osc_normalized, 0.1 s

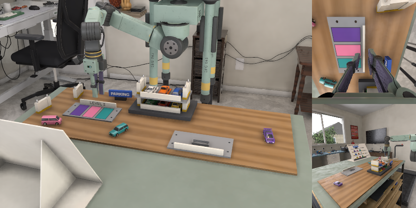R 586 -232 78, 0 0 -100, -100 -1 0, 22. Base. Camera 1725 356 646, -86 -26 -45, -28 96 -1

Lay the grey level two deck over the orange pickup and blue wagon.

[0.000, -0.003, -0.055, 0.000, 0.000, 0.000, 0.63, 0.000, 0.000, 0.000]
